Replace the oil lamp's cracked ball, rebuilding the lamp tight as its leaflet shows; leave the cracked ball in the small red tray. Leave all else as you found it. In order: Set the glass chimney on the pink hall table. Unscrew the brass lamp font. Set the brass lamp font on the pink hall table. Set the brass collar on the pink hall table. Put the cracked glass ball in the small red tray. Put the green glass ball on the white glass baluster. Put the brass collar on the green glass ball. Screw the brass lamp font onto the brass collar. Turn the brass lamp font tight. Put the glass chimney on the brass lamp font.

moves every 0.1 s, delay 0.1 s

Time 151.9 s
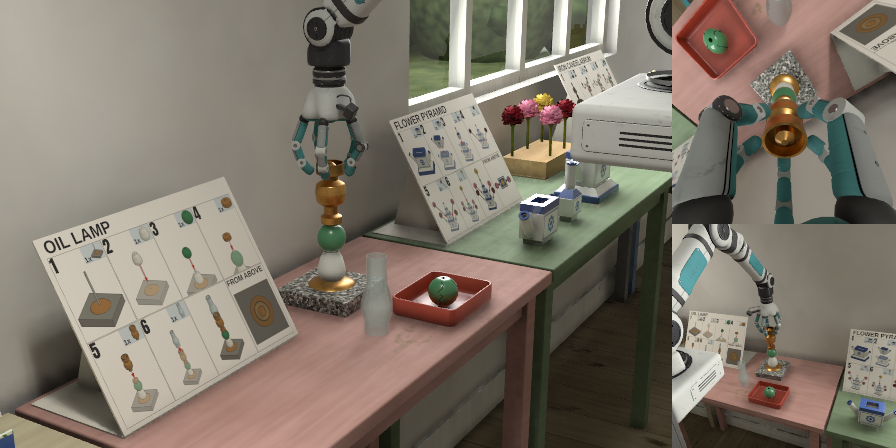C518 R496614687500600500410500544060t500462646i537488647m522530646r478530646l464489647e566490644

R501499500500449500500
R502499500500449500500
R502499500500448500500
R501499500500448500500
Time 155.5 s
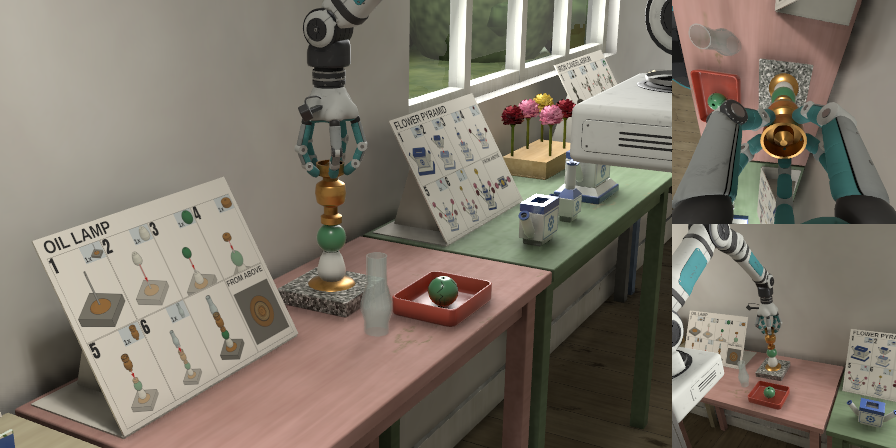C518 R496614687500600500489500599044t500470645i529490647m518524646r483525646l471490646e566490644

R502499500500552500500
R502499500500551500500
R502499500500551500500
R502499500500552500500
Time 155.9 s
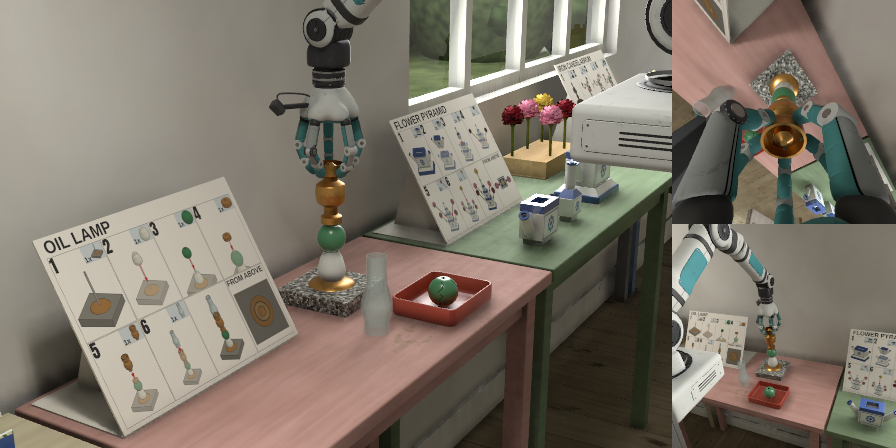C518 R496614687500600500554500584044t500470645i529490646m518524646r483525646l471490646e565490644

R502499500500552500500
R502499500500552501500
R502499500500552501500
R502499500500552500500
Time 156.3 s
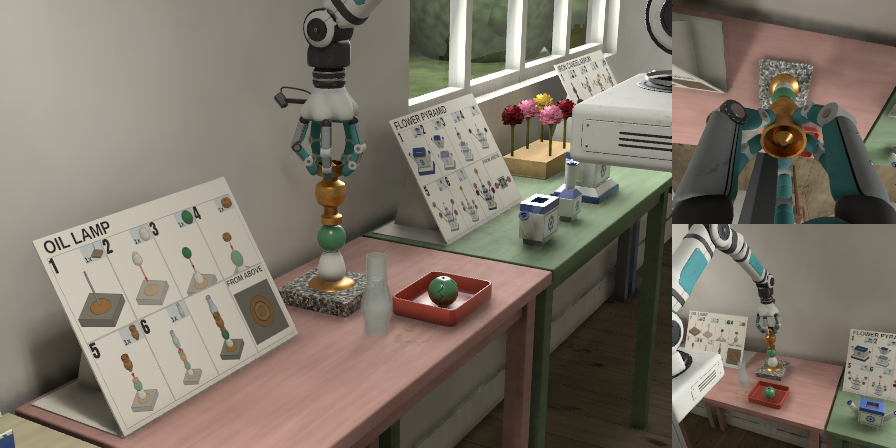C518 R496614687500600500599500511044t500470645i529490646m518524646r483525646l471490646e566490644

R502498500500538500500
R502498500500517500500
hold
hold
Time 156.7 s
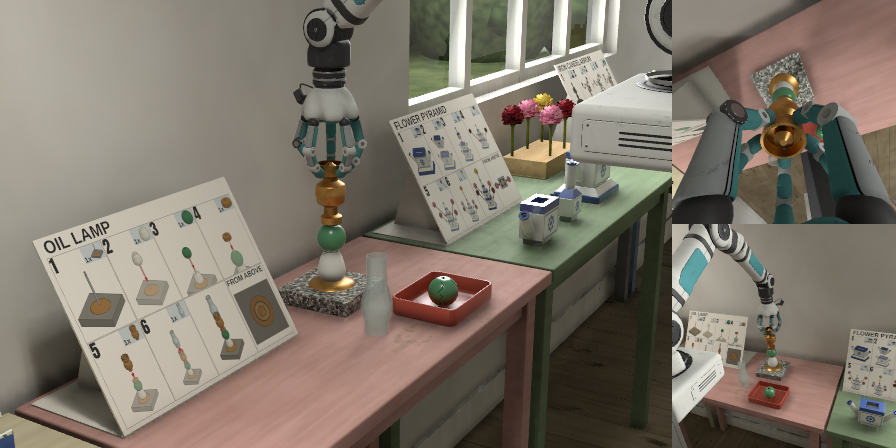C518 R496614687500600500594500467044t500470645i529490646m518524646r483525646l471490646e566490644

Rt500512495i481509491m488485491r511483491l518507492
R502498500500499501500t500503499i494503498m496495498r503495498l506502498
R502498500500498501500t500499500i501500500m500501500r500501500l499500500
hold
R501499500500499500500m501501500r500501500
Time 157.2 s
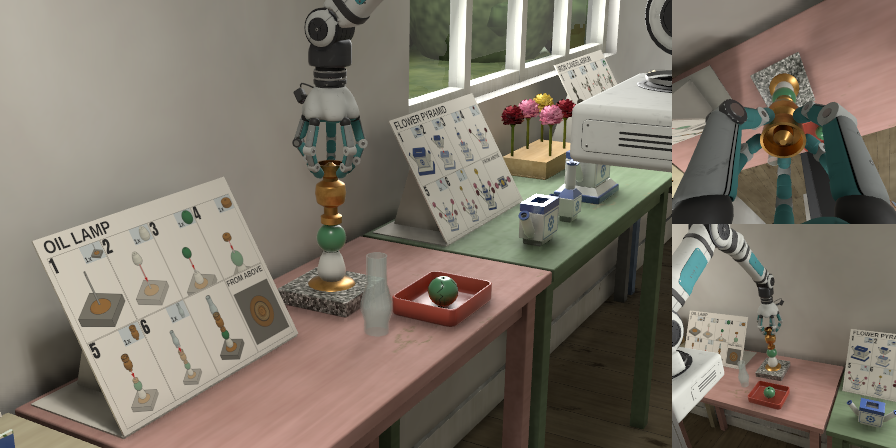C518 R496614687499600500595501468047t500468646i530490647m518525646r481526647l469489647e566489644

R501499500500495500500t500500499i500500499l500500499
R501499500500477500500t500497500i503499500m502502500r498502500l497500500
R501499500500459500500t500496500i504498500m503503500r498503500l496499500
R502499500500451500500i503499500
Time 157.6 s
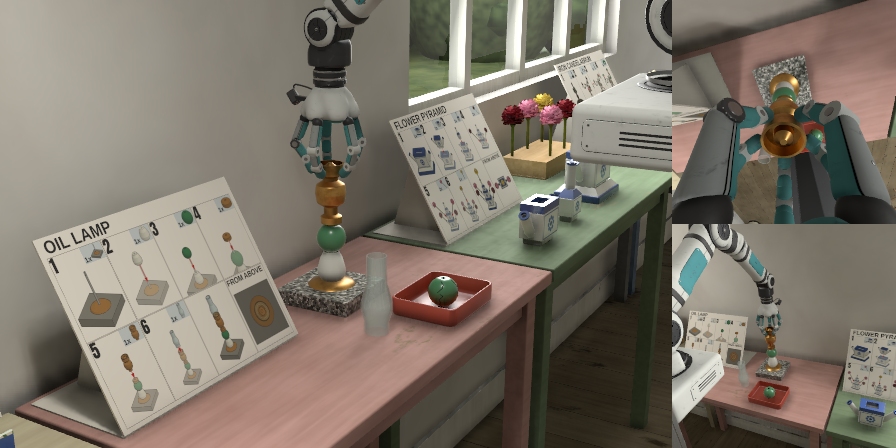C518 R496614687500600500599500483050t500467645i532490647m519526647r481527647l468489646e566490644

R502499500500449500500i503499500m502503500r498503500
R501499500500449501500
R501499500500449501500t500499501l499500500
R501498501500449500500
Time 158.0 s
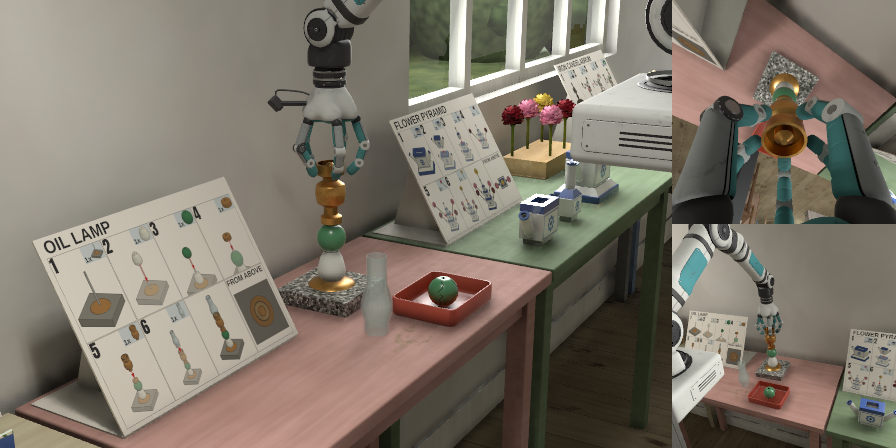C518 R496614687500600500583500556058t500463646i535488647m522530647r479530647l465488647e566490644

R501498500500449500500r499500500
R501499500500449500500
R502499500500449500500
R502499500500449500500
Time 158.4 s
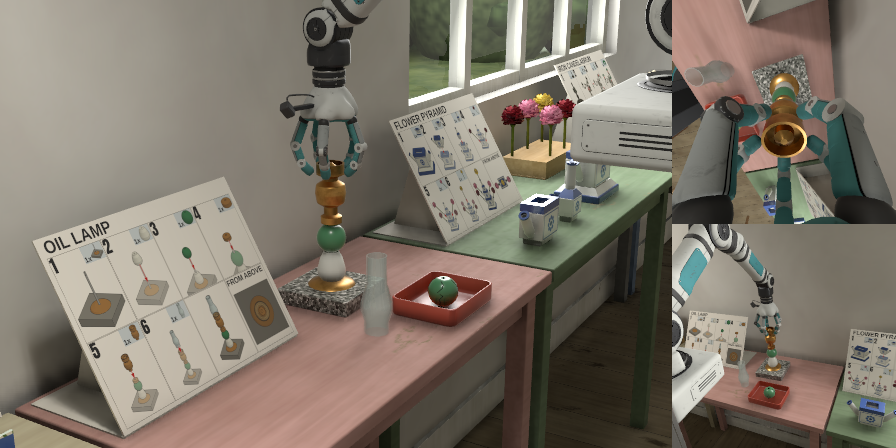C518 R496614687500600500511500599059t500463647i536488647m522530647r478531647l464488647e566490644

R502499500500449500500
R501499500500449500500
R501499500499449500500
R501499500499449500500
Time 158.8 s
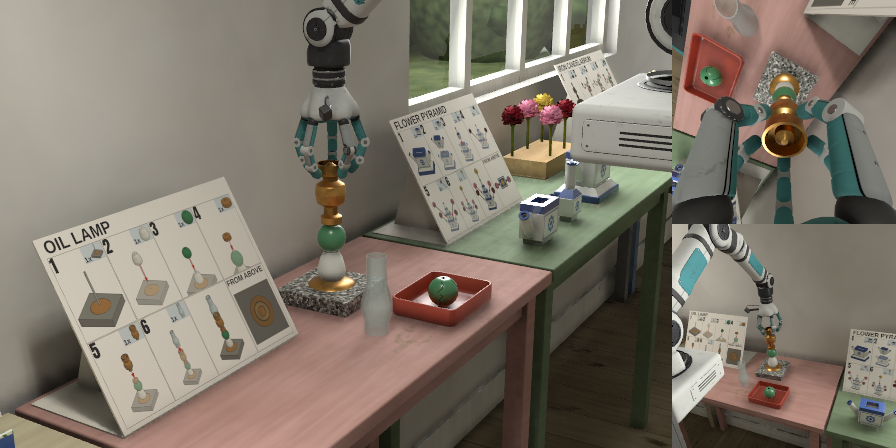C518 R496614687500600500446500584059t500463647i536488647m522530647r478531647l464488647e566490644

R502499501500449500500
R502499500500449500500
R501499500500449500500
R501499500500449501500
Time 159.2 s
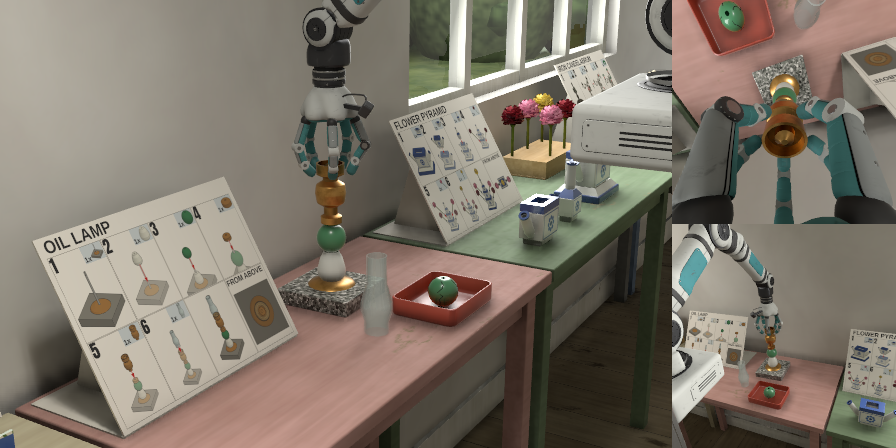C518 R496614687501600500401501512059t500463647i536488647m522530647r478531647l464488647e565490644

R501499500500449501500
R502499500500449500500
R502499500500449500500
R501499500500449500500
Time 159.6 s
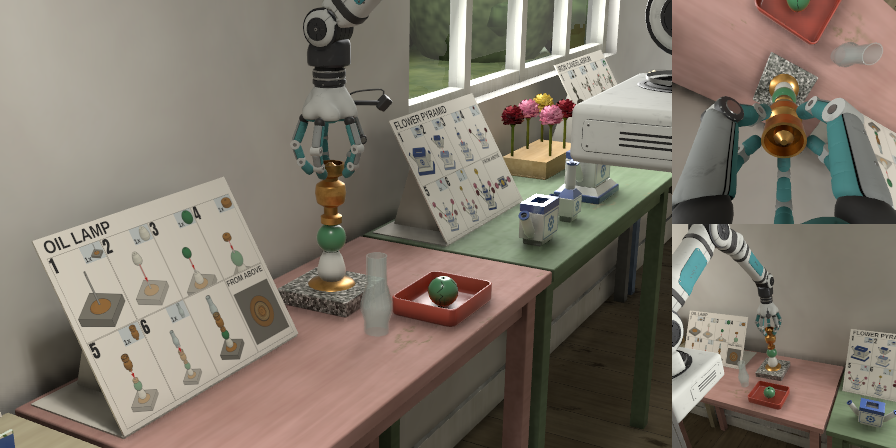C518 R496614687500600500415500447059t500463647i536488647m522530647r478531647l464488647e566490644

R501499501500449500500
R501499500500449500500
R502499500500449500500
R502499500500449501500
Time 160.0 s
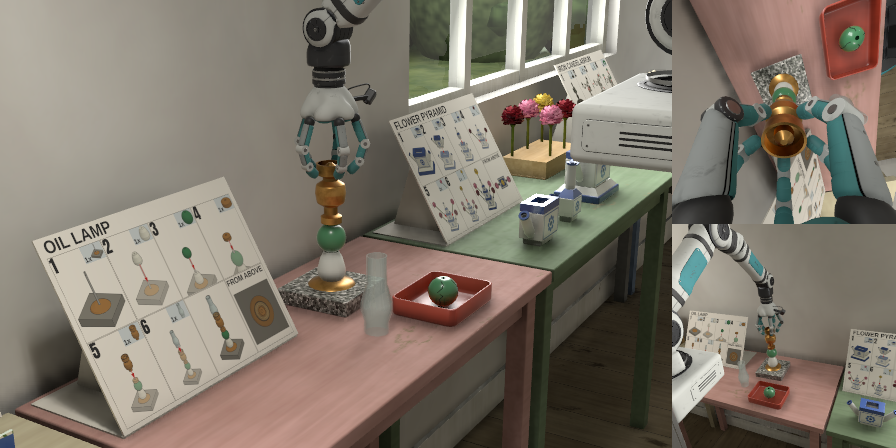C518 R496614687500600500486500401059t500463647i536488647m522530647r478531647l464488647e565490644

R501499500500449501500
R501499500500449500500
R502499500500454500500
R502499500500473500500
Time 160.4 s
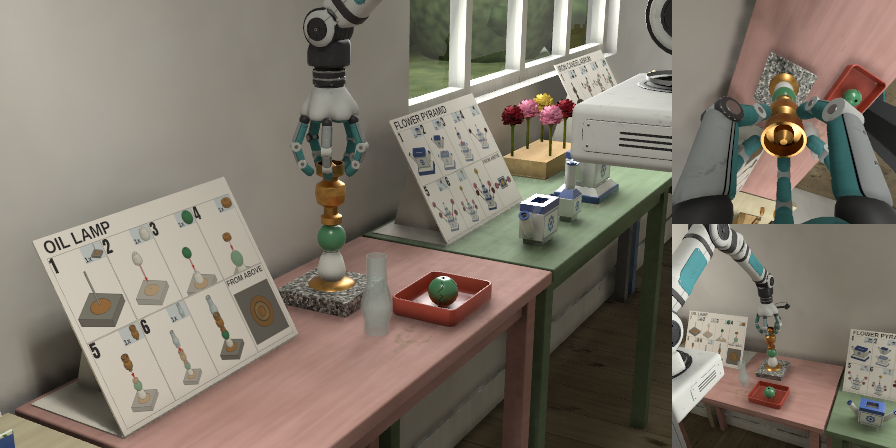C518 R496614687500600500559500419059t500463647i536488647m522530647r478531647l464488647e566490644

hold
R501499500500499500500
hold
hold
Rt500502500i498501500m499498500r502498500l502501500
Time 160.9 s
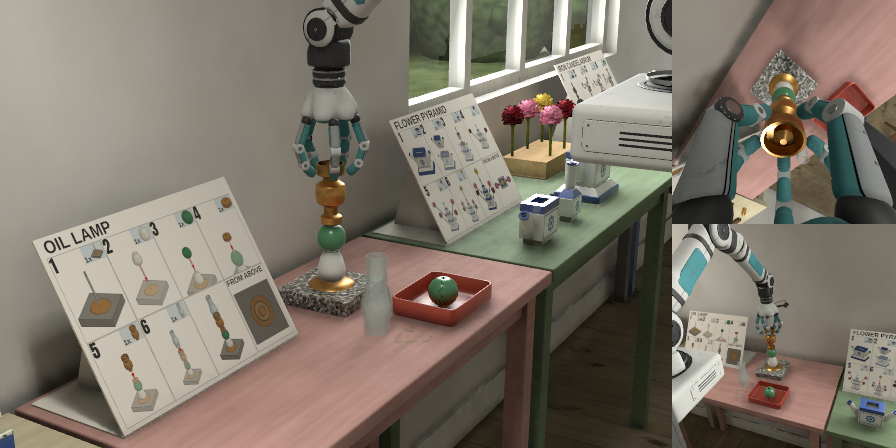C518 R496614687500600500571500429059t500463647i536488647m522530647r478531647l464488647e566490644

R501499501500501501500t500505500i495502500m497496500r503496500l505502500
Rt500505500r503496500
R502499500500502500500t500505500i495502500m497496500r503495500l505502500
Rt500505500i495502500m497496500r503495500l505502500
R501499500500505500500t500503500i495502500m497496500r503495500l501500500
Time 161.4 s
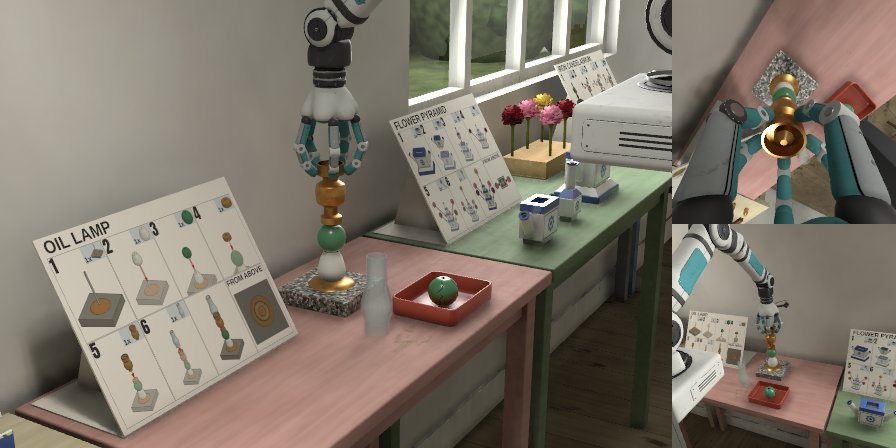C518 R496614687500600500570500428051t500467647i532490647m520527647r480527647l468490647e566490644

R501500500500522500500t500504499i494502498m496496498r504495498l506502498
R502500500500541500500t500513494i482506491m489485492r511484491l518506492
R501500500500549500500t500521489i471510483m482476484r518475483l529509484
R501500500500551500500t500524487i468511480m481474481r520473480l532510481
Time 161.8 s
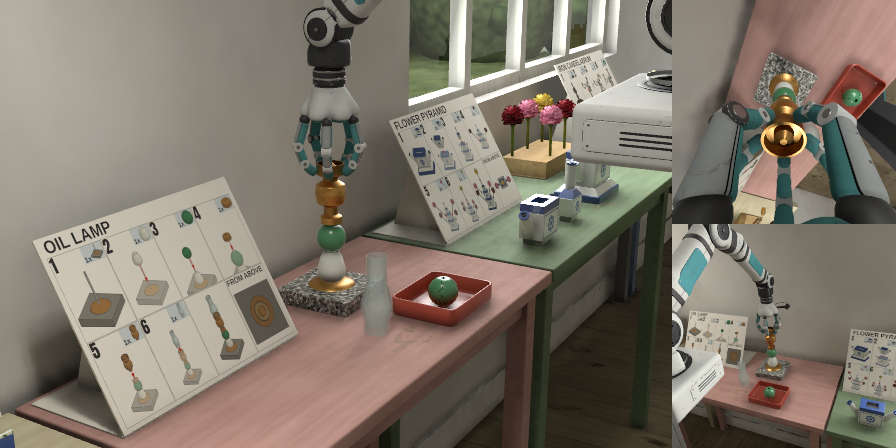C518 R496614687500600500542500409046t500469647i530490647m518525647r482525647l470490647e566490644

R501499500500551500500i469511481r519473481
R501499500500551500500l530510482
R501499500500551500500
R501499500500551500500
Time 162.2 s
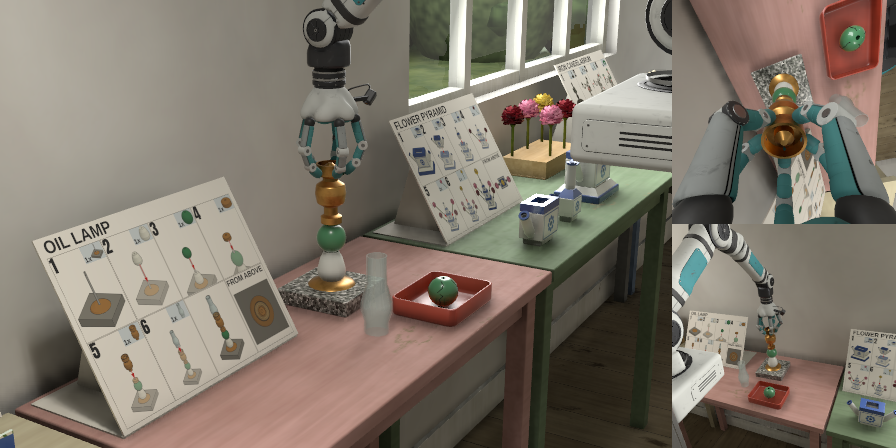C518 R496614687500600500467500406044t500470646i529490646m518524646r483525646l471491646e565490644

R501499500500551500500
R501499500500551500500
R501499501500551500500
R501499501500551500500
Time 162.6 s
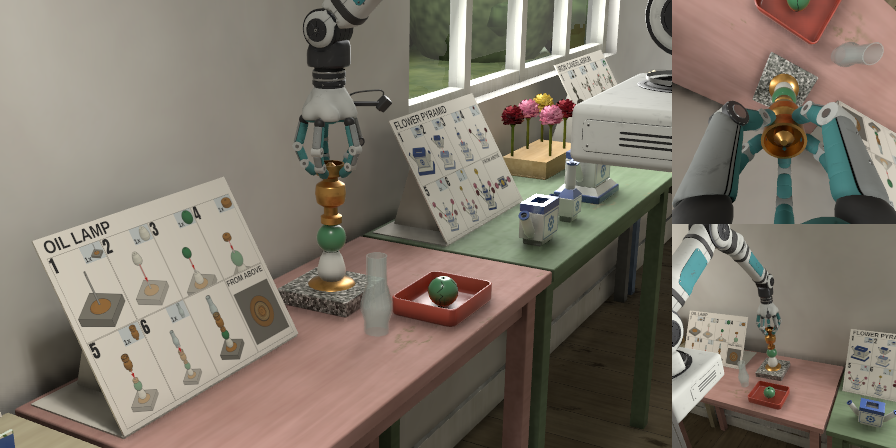C518 R496614687500600500410500456044t500470646i529490646m518524646r483525646l471491646e565490644

R501499501500551500500
R501499501500551500500i470512481r517472481
R501499501500551500500
R501499501500551500500
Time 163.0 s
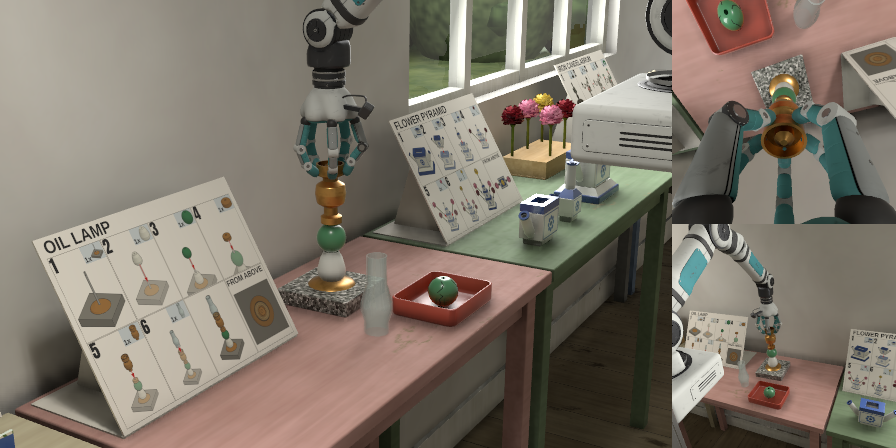C518 R496614687500600500402500522044t500470646i529490646m518524646r483525646l471491646e565490644

R502499501500551500500
R502499501500551500500
R502499501500551500500
R502499501500547500500
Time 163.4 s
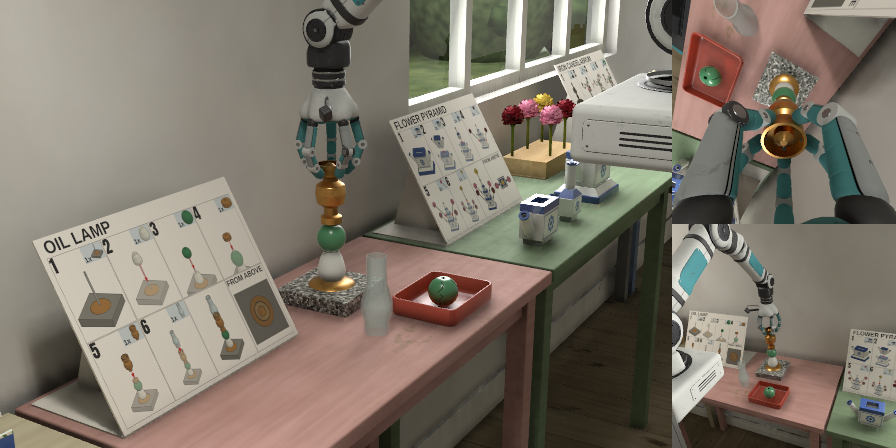C518 R496614687500600500454500589044t500470646i529490646m518524646r482525646l471490646e565490644

R502499501500537500500
R502499501500528500500
R502499501500525500500
R502499501500524500500i470514481
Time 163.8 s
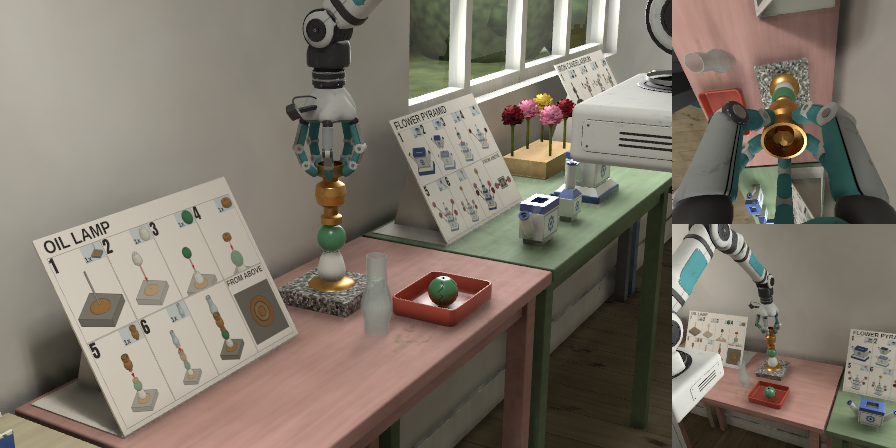C518 R496614687500600500509500600044t500470646i528490646m518524646r483525646l471491646e565490644

R502499501500524500500
R502499501500522500500
R502499501500516500500
R502499501500511500500r515471481l530508483
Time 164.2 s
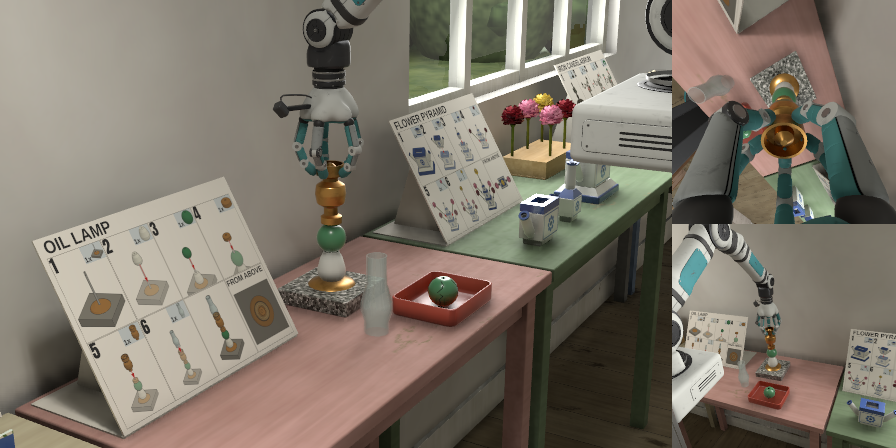C518 R496614687500600500543500590044t500470646i529489646m519523646r483525646l471492646e565490644

R502499501500509500500
R502499501500509500500i471516481m479476482r514470481l530507483
R502499501500509500500
R502499501500509500500
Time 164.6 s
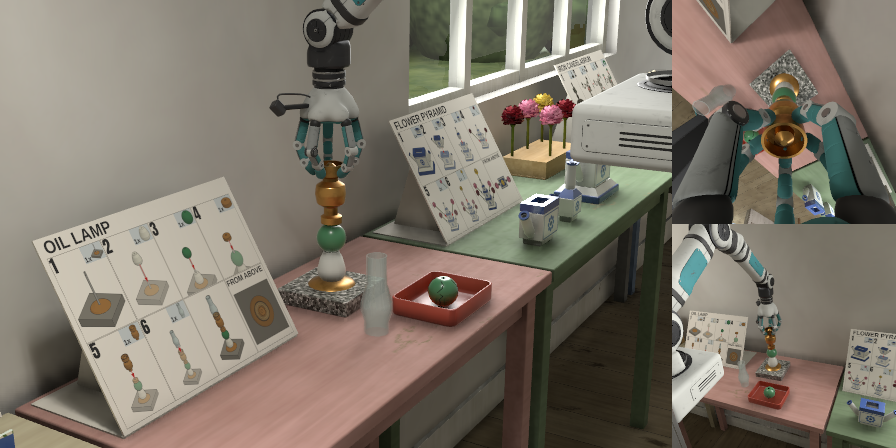C518 R496614687500600500555500584044t500470646i529489646m519523646r484525646l471492646e565490644

R502499501500509500500
R502499501500509500500
R502499501500509500500i471517481r513469481l530506483
R502498501500509500500
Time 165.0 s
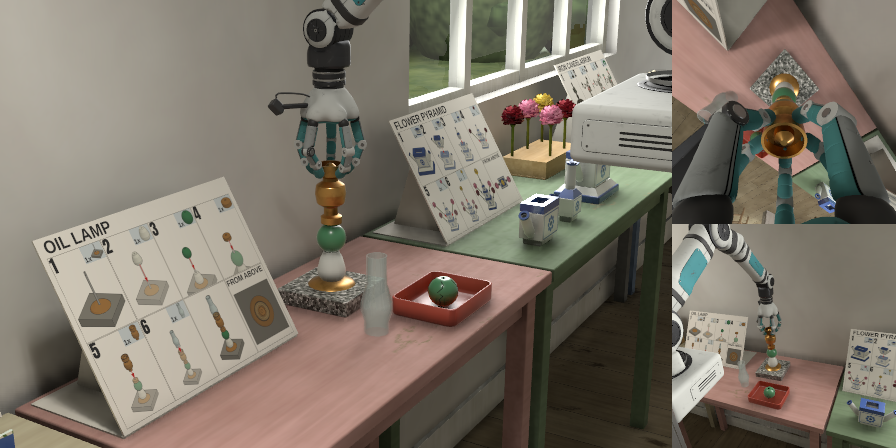C518 R496614687500600500564500577044t500470646i529489646m519523646r484525646l471492646e565490644

R502498501500510500500
R502499501500510500500m478477482l531505483
R502499500500497500500
hold
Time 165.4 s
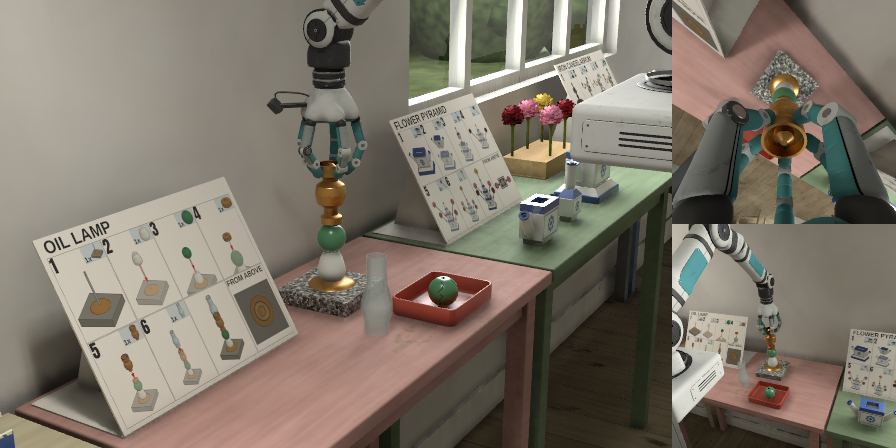C518 R496614687500600500572500569044t500470646i529490646m519523646r483525646l471491646e565490644

hold
R502499500
Rl530508483
Rt500514494i481509490m487484491r510481490l519505491
Rt500502499i496502499m498497499r502496499l504501499
Rt500499500i501500500m500501500r499500500l500499500
R502499500500500500500
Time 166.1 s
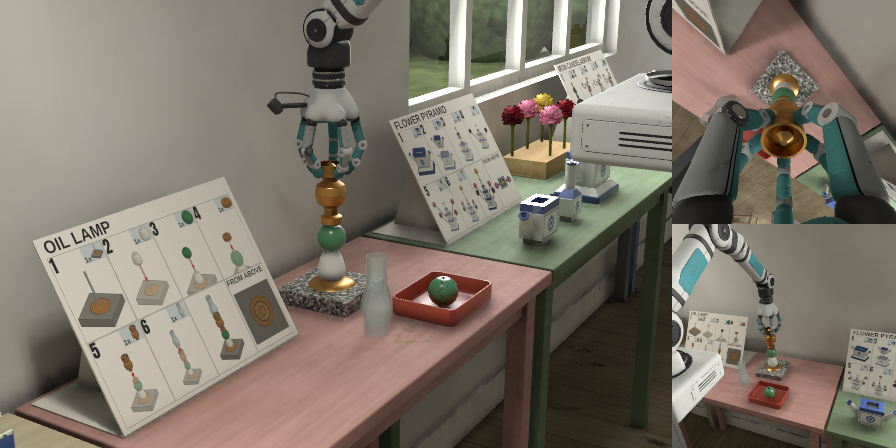C518 R496614687500600500568500574045t500470646i529490646m518525646r482525646l471490646e565490644

Rt500500499m500501500r499500500l500499500
Rt500500499i500501500r499500500l500500499
R502499500500500500500t500497500i503500500m501503500r497503500l497499500
Rt500492500i508498499m504507499r494507499l492498499
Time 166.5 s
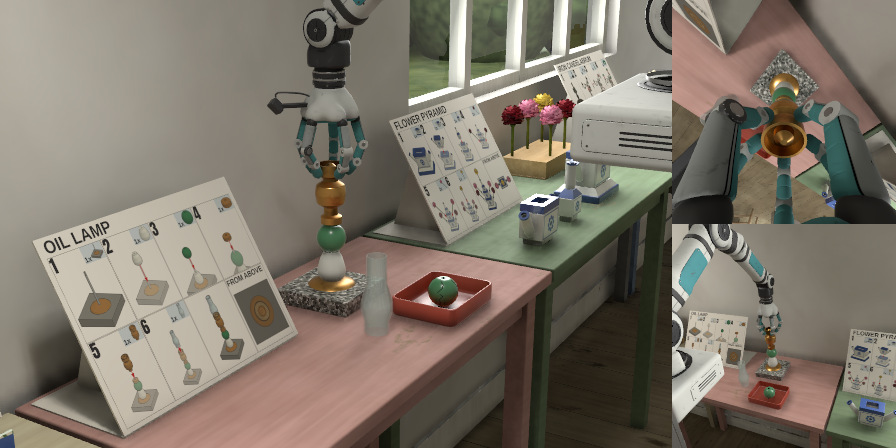C518 R496614687500600500568500574049t500467646i532490647m519526646r481526647l469489646e565490644

R501495500t500488500i512497499m507510499r493509499l489497500
R501485500t500491500i509497500m506508500r495507500
R502476499500499501500m504504501
R504472495500498500500i501499501m501501501
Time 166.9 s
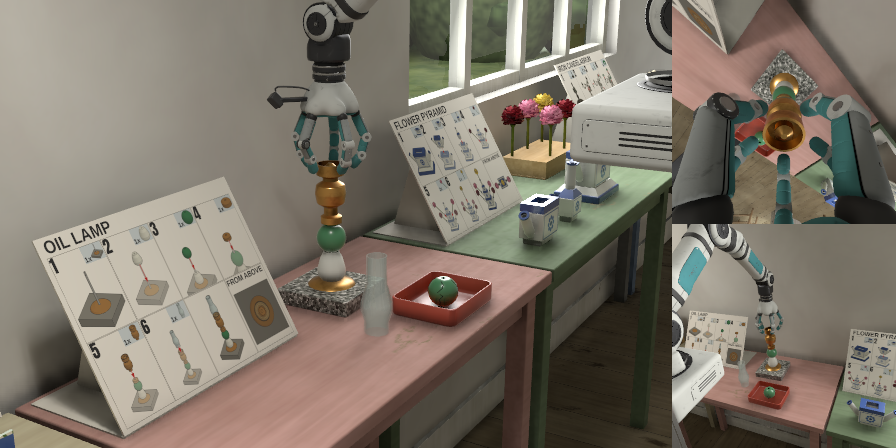C518 R496610687500600500567500574071t500456646i542487646m525535646r474534646l459486646e566488643

R508476486500497500500
R514487472500496500500i499500500
R520500461500495500500
R522510457500495500500
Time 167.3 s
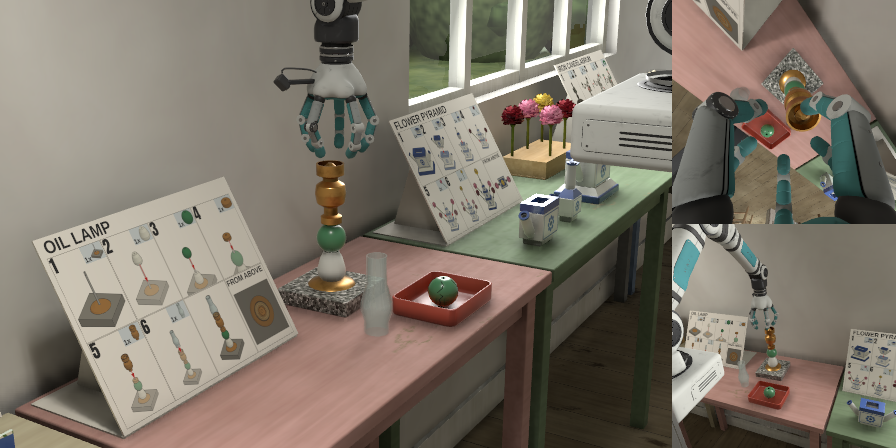C518 R500603678500600500563500577072t500456646i542486647m526535647r474535647l458486646e571480638

R521517458500495500500
R520522460499496500500
R520527462499496500500
R519531464500496500500
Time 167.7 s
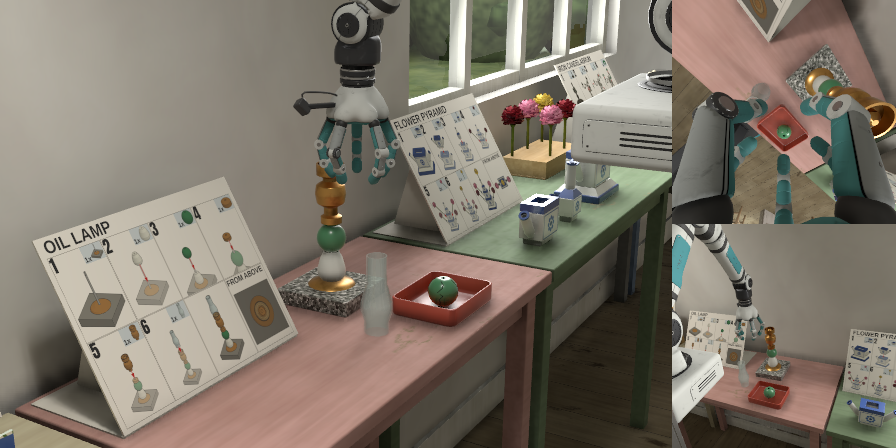C518 R509611660499600500558500582072t500456646i542486647m526535647r474535647l458486646e573474631

R516535469500496500500
R513538476499497500500
R510536484499497500500
R506527493
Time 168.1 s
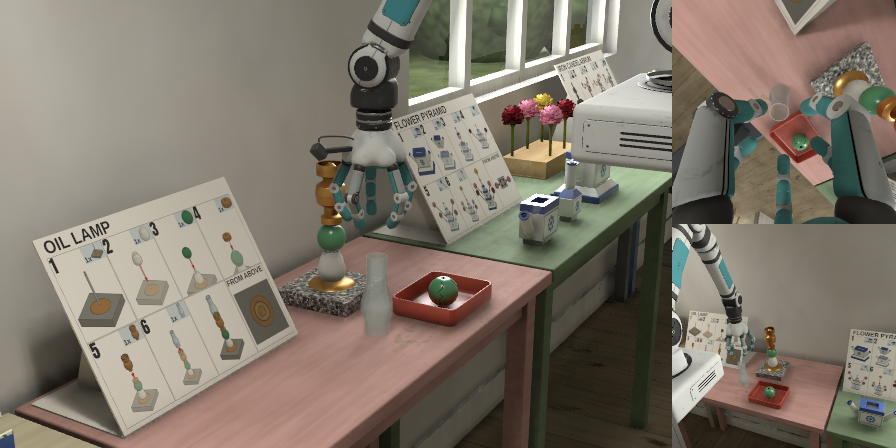C518 R515627647500600500553500585072t500456646i542486647m526535647r474535647l458486646e568478628

R503518498
R501509500
R501503500
hold
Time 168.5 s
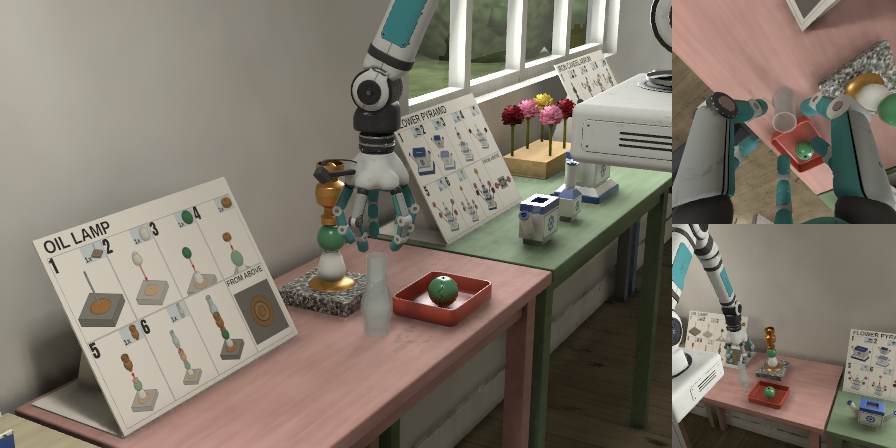C518 R516635646500600500552500585072t500456646i542486647m526535647r474535647l458486646e564483629

hold
R501506501t500502500i497501500m498498500r502498500l502501500
R501514501t500504500i495502500m497496500r503496500l504502500
R501524501m497496500r503496500
R502530500t500504500i495502500m497496500r503496500l504501500
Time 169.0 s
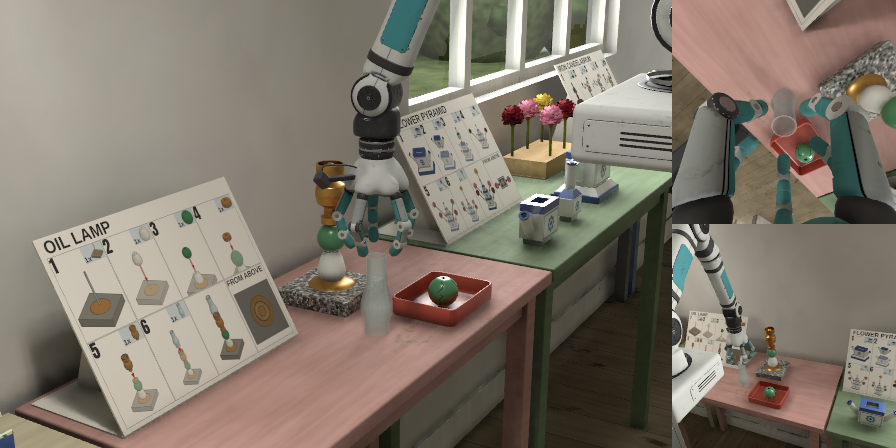C518 R516638646500600500552500585068t500458646i540487647m524534647r475534647l459487646e562486630

R502529500t500504501i495501500m497496500r503496500l504501501
R502524500t500504501i495501500m497496500r503496500
R501516500t500504500i495501500m497496500r503496500l504501500
R501508500t500506500i495502500m497496500r503496500l505502500
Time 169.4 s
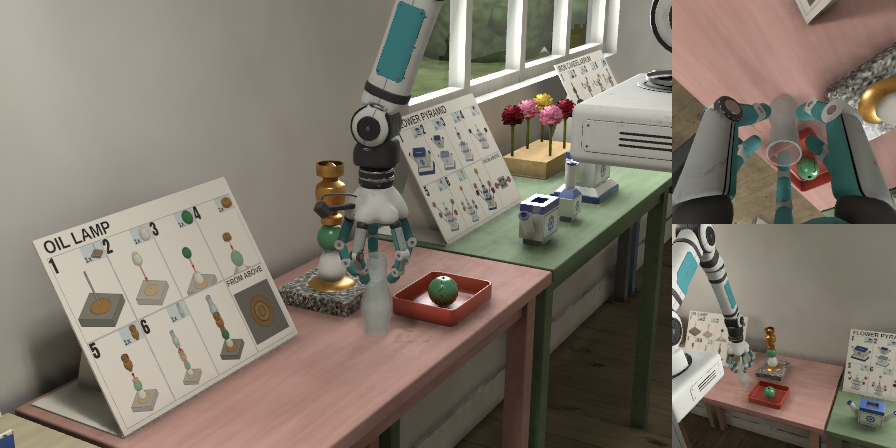C518 R516650646500600500552500585057t500463647i534489647m521529647r479529647l464488647e556495632

Rt500506500i495502500m497496500r503496500l505502500
Rt500505500i495502500m497496500r503496500l505502500
Rt500506500i495502500m497496500r503496500l505502500
Rt500506500i495502500m497496500r503496500l505502500
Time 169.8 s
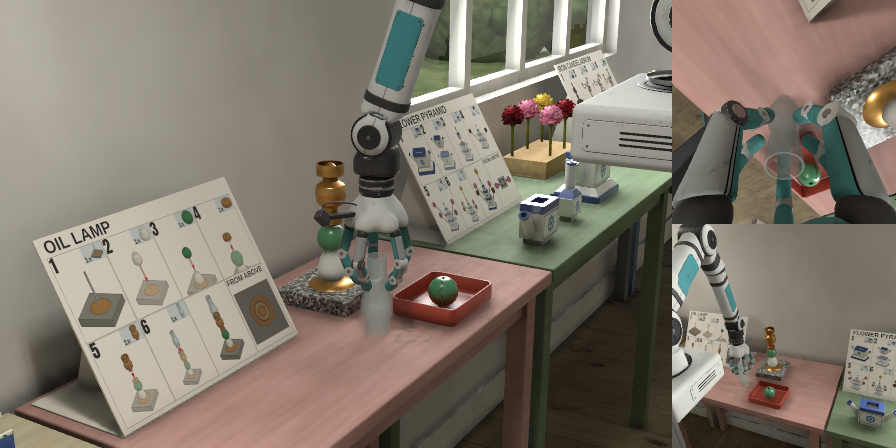C518 R516653646500600500552500585045t500469647i529491647m518525647r482525647l469490647e555497632

Rt500505500i495502500m497496500r503496500l505502500
Rt500506500i495502500m497495500r503496500l505502500
Rt500506500i495502500m497495500r503496500l506502500
Rt500506500i499500500m500499500r501500500l506501500
